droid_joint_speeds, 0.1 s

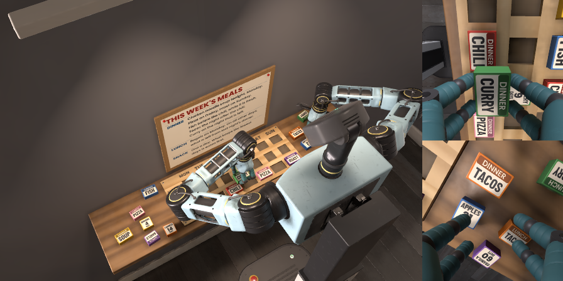R joints 56 73 -73 119 -106 82 -81, 392 -297 77, 0 0 -100, 60 -80 0, 48, tips 19 -32 131, 19 32 131, -19 32 131, -19 -32 131. L joints 54 37 -75 121 -118 98 78, 354 89 75, -1 1 -100, 100 0 -1, 34, tips 19 25 130, 19 -26 131, -19 -25 131, -19 25 131. Torso joints 814. Base. Camera -304 565 1461, 51 -27 -82, -50 -87 -3

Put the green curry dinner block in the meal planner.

[-0.06, 0.27, 0.09, -0.49, 0.20, -0.16, 0.02, 0.56, 0.000, 0.000, 0.000, 0.000, 0.000, 0.000, 0.000, 0.000, 0.000, 0.000, 0.000, 0.000, 0.07, -0.96, -0.17, -0.62, -0.14, 0.10, 0.33, 0.83, 0.000, 0.000, 0.000, 0.000, 0.000, 0.000, 0.000, 0.000, 0.000, 0.000, 0.000, 0.000, 0.000, 0.000, 0.000, 0.00]
